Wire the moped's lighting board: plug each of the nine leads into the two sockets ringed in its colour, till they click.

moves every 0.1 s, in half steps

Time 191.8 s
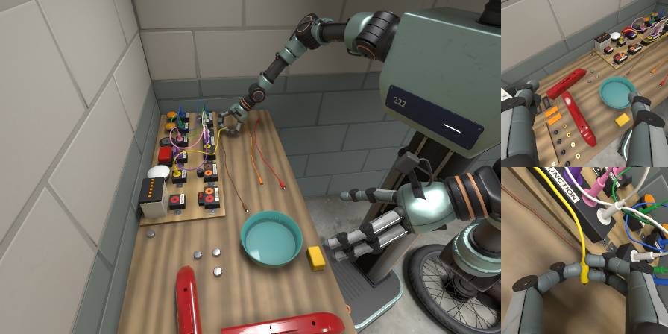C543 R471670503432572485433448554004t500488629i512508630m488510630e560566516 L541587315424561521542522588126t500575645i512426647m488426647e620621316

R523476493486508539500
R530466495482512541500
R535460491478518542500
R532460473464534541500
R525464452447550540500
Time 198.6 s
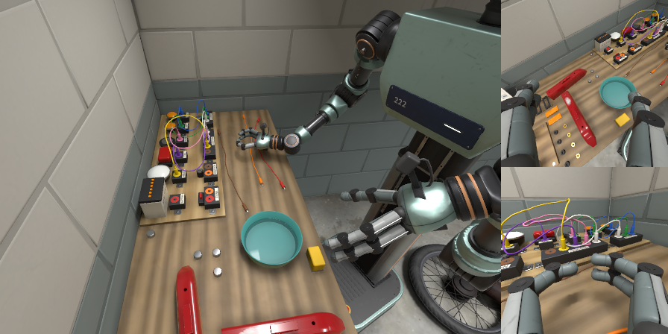C543 R489661473404509528528499596017t500483629i512516630m488516630e604614491 L541587315424561521542522588126t500575645i512426647m488426647e620621317

R501498502
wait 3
R503494500 L503494500
R503480500e500482500 L503480500e500482500
R503464500e500466497 L503464500e503464500
R502454499e499456496 L503454500e504454502
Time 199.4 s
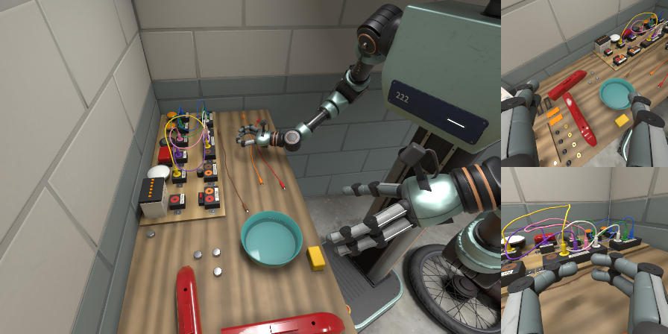C543 R489656473404509528528499596017t500483629i512516630m488516630e604610491 L541582315424561521542522588126t500575645i512426647m488426647e620617316

R503462500e499462496 L504462499e503462500
R503474500e499474498 L503474500e501474502
hold
hold
hold
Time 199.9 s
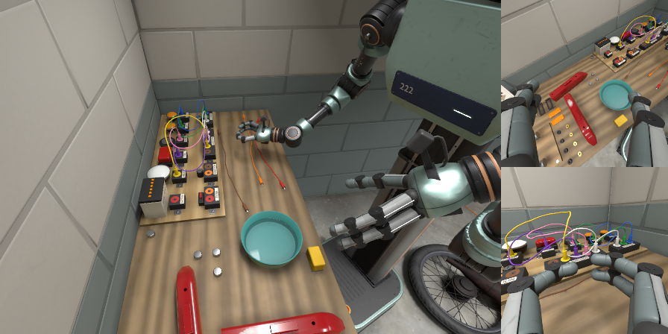C543 R489652473404510528528499596017t500483629i512516630m488516630e604605490 L541578315424561521542522588126t500575645i512426647m488426647e620612317

L503496500
R503496500
B500500504
B498501517
B497502536
B495503550
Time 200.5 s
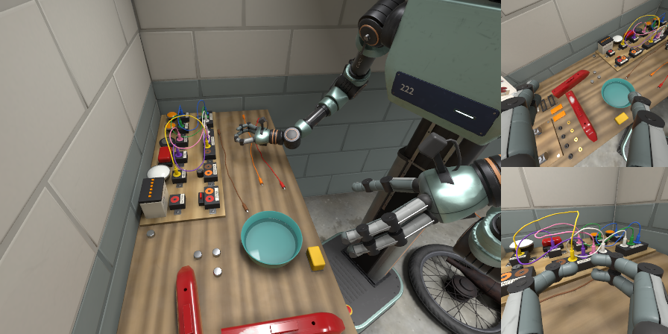C543 R487652466403510523523499597017t500483629i512516630m488516630e601605489 L545578310423561517538522590126t500575645i512426647m488426647e625612316

B495504552
B496503543
B498502527
hold
hold
